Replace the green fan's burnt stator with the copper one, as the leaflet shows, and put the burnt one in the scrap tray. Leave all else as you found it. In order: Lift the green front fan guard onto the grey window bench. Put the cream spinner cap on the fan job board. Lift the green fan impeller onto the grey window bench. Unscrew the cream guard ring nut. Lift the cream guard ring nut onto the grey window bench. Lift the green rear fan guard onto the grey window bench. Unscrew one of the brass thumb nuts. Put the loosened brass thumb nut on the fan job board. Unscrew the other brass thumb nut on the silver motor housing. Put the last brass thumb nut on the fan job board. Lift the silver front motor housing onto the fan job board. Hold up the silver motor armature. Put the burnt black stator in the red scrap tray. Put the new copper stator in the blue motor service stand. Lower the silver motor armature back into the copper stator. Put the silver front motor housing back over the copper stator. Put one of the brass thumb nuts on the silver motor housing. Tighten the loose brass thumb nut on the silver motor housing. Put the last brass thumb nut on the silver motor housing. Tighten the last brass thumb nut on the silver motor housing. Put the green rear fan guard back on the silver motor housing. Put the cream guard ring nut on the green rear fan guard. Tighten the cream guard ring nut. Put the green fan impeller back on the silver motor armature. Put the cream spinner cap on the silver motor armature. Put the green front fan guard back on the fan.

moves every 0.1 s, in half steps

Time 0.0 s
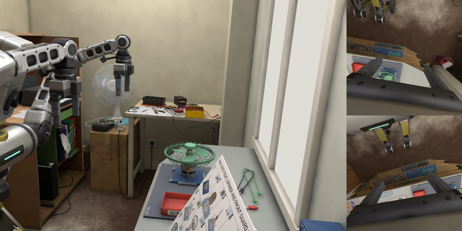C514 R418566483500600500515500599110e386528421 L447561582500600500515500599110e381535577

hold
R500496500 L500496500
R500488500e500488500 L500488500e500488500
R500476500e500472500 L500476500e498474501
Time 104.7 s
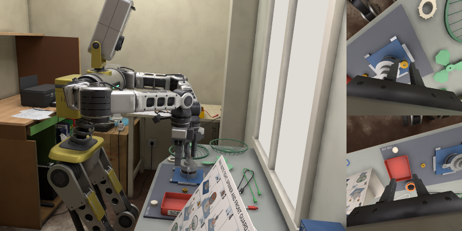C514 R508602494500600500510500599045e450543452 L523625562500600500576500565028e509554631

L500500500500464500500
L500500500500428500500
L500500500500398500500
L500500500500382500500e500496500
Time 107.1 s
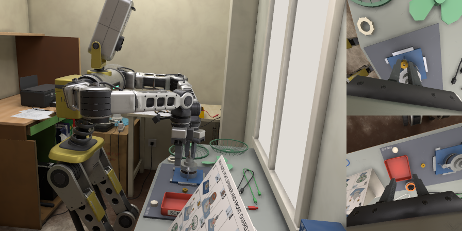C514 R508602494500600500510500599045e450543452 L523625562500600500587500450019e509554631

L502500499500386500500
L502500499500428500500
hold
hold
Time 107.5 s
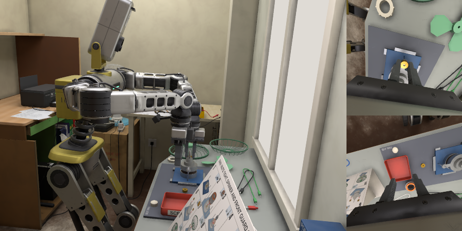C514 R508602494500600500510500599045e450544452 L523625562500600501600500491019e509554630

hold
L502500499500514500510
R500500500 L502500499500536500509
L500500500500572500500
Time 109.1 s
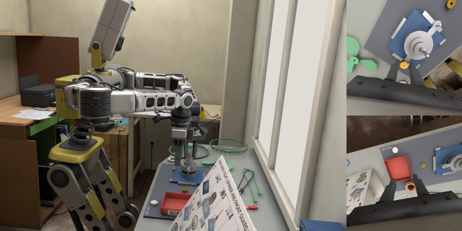C514 R508602494500600500510500599045e450543452 L523625562500600500402500478028e509554630

L500500500500620500500
L500500500500620500500
L500500500500622500500
L500500500500622500500
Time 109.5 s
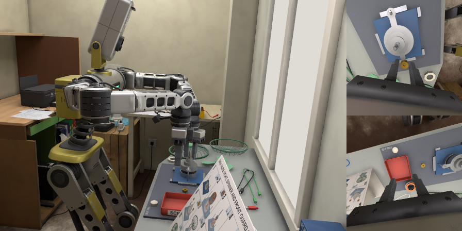C514 R508602494500600500510500599045e450543452 L523625562500600500422500563028e509554631

L500500500500620500500
L500500500500620500500
L500500500501620502500
L500500500501620502500
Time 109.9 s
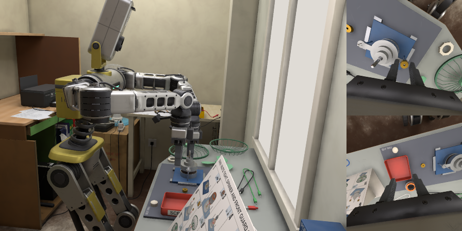C514 R508602494500600500510500599045e450543452 L523625562500600500499500600028e509555631

L500500500500622500500
L500500500500622500500e500494503
L500500500500612500500
L500500500500570500500
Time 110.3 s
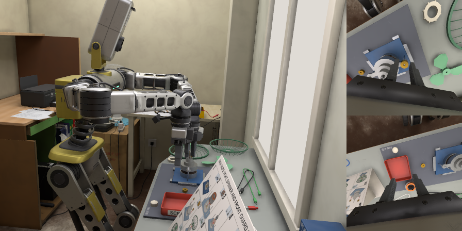C514 R508602494500600500510500599045e450544452 L523625562500600500573500568028e509554631

L500500500500526500500
hold
hold
L500500500500484500486
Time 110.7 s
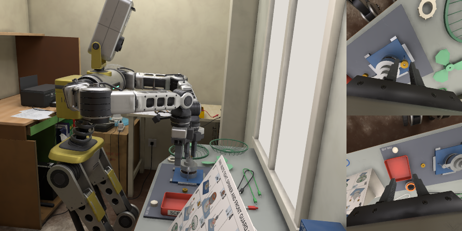C514 R508602494500600500510500599045e450544452 L523625562500600500576500565027e509554631

L500500500500464500500
L500500500500428500500
L500500500500398500500
L500500500500384500500
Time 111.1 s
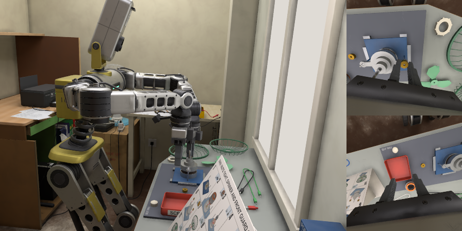C514 R508602494500600500510500599045e450544452 L523625562500600500527500596019e509555631

L500500500500380500500e500496500
L499500498500378500500
L499500498500378500500
L499500498500380500500
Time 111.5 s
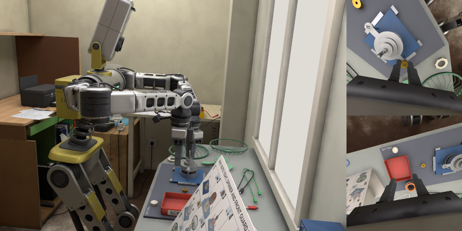C514 R508602494500600500510500599045e450544452 L523625562500600501441500581019e509554631

L499500498500380500500
L499500498500378500500
L500500497499378498500
L500500497499380498500e500494500
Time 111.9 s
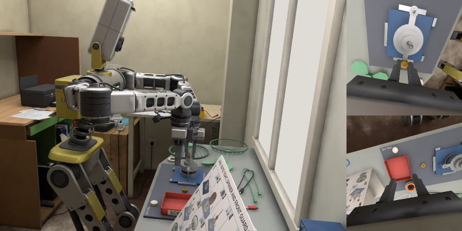C514 R508602494500600500510500599045e450544452 L523625562500600501400500505019e509555631

L500500497499380498500
L500500497499380498500
L500500497499378498500
L502500499500378500500
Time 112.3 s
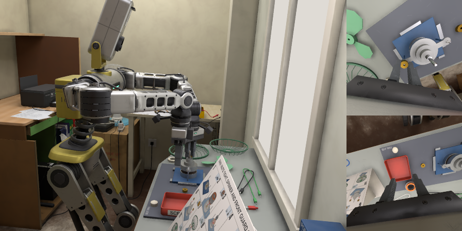C514 R508602494500600500510500599045e450543452 L523625562500600500433500425019e509554631

L502500499500380500500
L502500499499380498500
Re500502500 L502500499499378498500e500494500
L502500499500378500500
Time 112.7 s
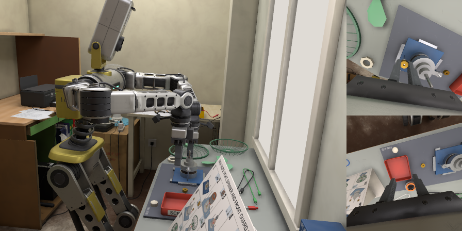C514 R508602494500600500510500599045e450544452 L523625562500600500516500401019e509554631

L502500499500380500500
L502500499500380500500
L502500499500378500500
L502500499500378500500
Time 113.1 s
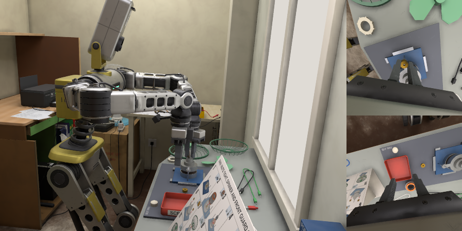C514 R508602494500600500510500599045e450544452 L523625562500600500587500451019e509554631

L500500500500388500500
L500500500500430500500
L500500500500474500500
hold
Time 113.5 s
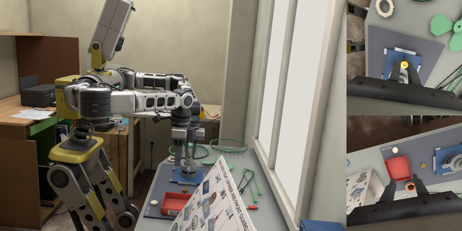C514 R508602494500600500510500599045e450544452 L523625562500600500600500491019e509554631

hold
L500500500500514500510
L500500500500536500500
L500500500500572500500
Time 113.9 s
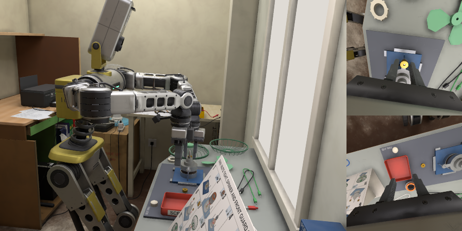C514 R508602494500600500510500599045e450544452 L523625562500600500596500473029e509554631

L500500500500602500500e500492500
L500500500500618500500
L500498500500620500500
L500500500500620500500
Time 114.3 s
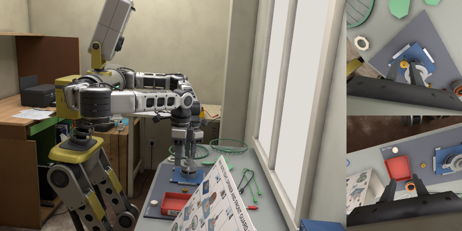C514 R508602494500600500510500599045e450544452 L523624562500600500542500409029e509554631

L501500502500622500500
L500500500500622500500
L500500500500620500500
L500500500500620500500
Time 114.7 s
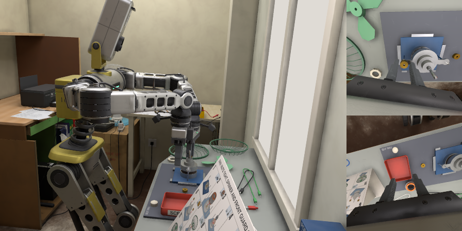C514 R508602494500600500510500599045e450544452 L523625562500600501456500410029e509554631

L500500500500622500500
L500500500500622500500
L500500500498620501500
L500500500498620501500
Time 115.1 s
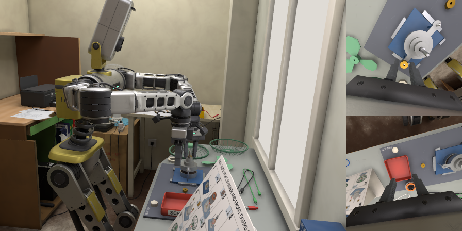C514 R508602494500600500510500599045e450544452 L523625562500600500402500478029e509555631

L500500500500620500500e500494500
L500500500500622500500
L500500497500622500500
L500500500500620500500
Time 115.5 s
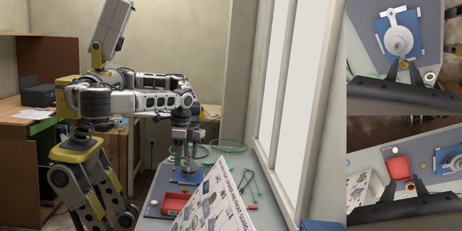C514 R508602494500600500510500599045e450544452 L523625562500600500422500563029e509554630

L500500500500620500500
L500500500500620500500
L500500500500620500500
L500500500500622500500
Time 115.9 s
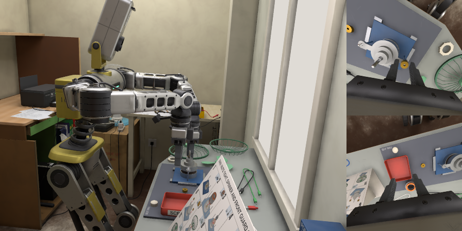C514 R508602494500600500510500599045e450544452 L523625562500600500499500600029e509554631

L500500500500622500500
L500500500500620500500
L500500500500612500500
L500500500500572500500
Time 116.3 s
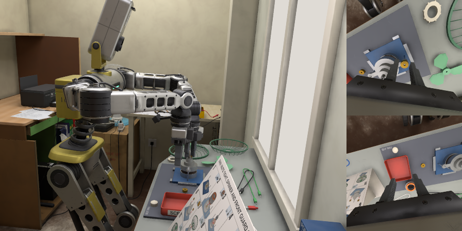C514 R508602494500600500510500599045e450544452 L523625562500600500573500568029e509555631

hold
hold
hold
L500502500501484502485
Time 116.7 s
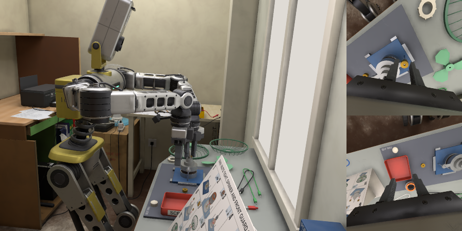C514 R508602494500600500510500599045e450544452 L523625562500600500576500565029e509555631

L500502500501464502500e501494494
L500502500500430500500
L500500500500398500500
L500500500500382500500
